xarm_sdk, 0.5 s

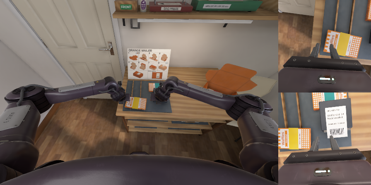R 532 -135 110, 43 -2 -90, -5 -100 0, 35. L 538 117 102, 44 -1 -90, -1 -100 0, 35. Base. Head 0 52. Camera 132 0 706, 62 0 -79, 0 -100 0
right.set_servo_cartesian([532.3, -135.1, 110.0, -179.8, -25.7, -3.2])
right.set_gripper_position(271)
left.set_servo_cartesian([538.3, 117.4, 102.3, -180.0, -25.9, -0.8])
left.set_gripper_position(270)
base.move(0.0, 0.0, 0.0)
head.move(-0.1, 51.6)

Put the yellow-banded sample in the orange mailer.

right.set_servo_cartesian([537.2, -100.1, 109.4, -180.0, -26.0, -1.2])
left.set_servo_cartesian([540.4, 152.7, 110.9, -180.0, -25.8, -0.8])
base.move(0.0, -0.1, 0.0)
